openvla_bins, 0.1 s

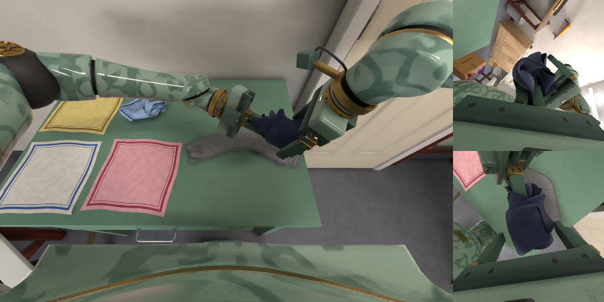R 143 -37 378, -29 33 90, 48 -76 44, 102. L 104 -45 396, 87 48 -12, 34 -75 -57, 6. Base. Head 0 60. Camera 1303, 0 -50 -87

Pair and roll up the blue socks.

126 130 134 128 127 128 236 128 128 128 128 128 128 0 128 128 128 128 128
